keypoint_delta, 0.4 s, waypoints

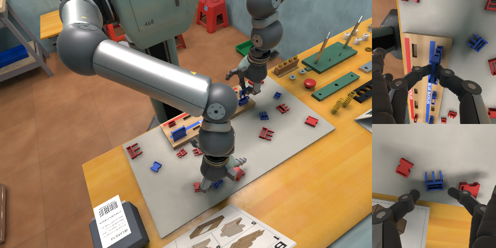R 21 593 221, 1 100 0, 71 0 71, 45, tips 0 -32 145, 23 99 132, 0 30 147, -23 98 133. L 150 537 525, -8 98 16, 48 18 -86, 0, tips 0 7 143, 23 -81 144, 0 -7 145, -23 -78 145. Base. Camera 646, -10 80 59, 99 12 0

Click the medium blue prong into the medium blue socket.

R500502500503501503496501498t500500500i500504496m500500500r500504496 L500500500t500474484i500500500m500540468r500500500 B500500500
